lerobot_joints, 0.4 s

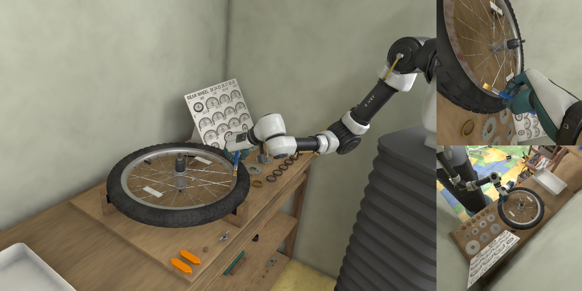R joints 2 23 101 -22 -88 26, 375 -484 937, -32 -43 -85, 80 -60 1, 8, tips 16 35 124, 23 58 125, 8 59 125, -10 43 56, -22 42 51. Torso joints 444. Base. Camera 918 328 1477, -44 -77 -45, -88 48 4
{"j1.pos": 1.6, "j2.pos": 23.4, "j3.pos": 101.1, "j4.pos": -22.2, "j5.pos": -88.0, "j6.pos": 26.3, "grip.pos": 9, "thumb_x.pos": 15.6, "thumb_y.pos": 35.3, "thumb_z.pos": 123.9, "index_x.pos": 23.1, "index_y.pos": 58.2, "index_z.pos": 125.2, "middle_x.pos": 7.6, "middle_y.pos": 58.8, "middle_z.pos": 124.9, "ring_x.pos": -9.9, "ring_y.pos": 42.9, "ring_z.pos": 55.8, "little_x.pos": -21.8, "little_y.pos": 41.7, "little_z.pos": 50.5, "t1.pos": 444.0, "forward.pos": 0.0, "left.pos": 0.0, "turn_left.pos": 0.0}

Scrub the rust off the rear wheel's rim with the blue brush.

{"j1.pos": 16.0, "j2.pos": 9.5, "j3.pos": 85.5, "j4.pos": -38.8, "j5.pos": -96.2, "j6.pos": 33.5, "grip.pos": 0, "thumb_x.pos": 19.7, "thumb_y.pos": 61.5, "thumb_z.pos": 112.8, "index_x.pos": 20.4, "index_y.pos": 41.9, "index_z.pos": 118.2, "middle_x.pos": 6.2, "middle_y.pos": 47.8, "middle_z.pos": 119.8, "ring_x.pos": -10.0, "ring_y.pos": 43.1, "ring_z.pos": 55.5, "little_x.pos": -21.0, "little_y.pos": 40.9, "little_z.pos": 51.1, "t1.pos": 444.0, "forward.pos": -0.1, "left.pos": 0.0, "turn_left.pos": 0.0}
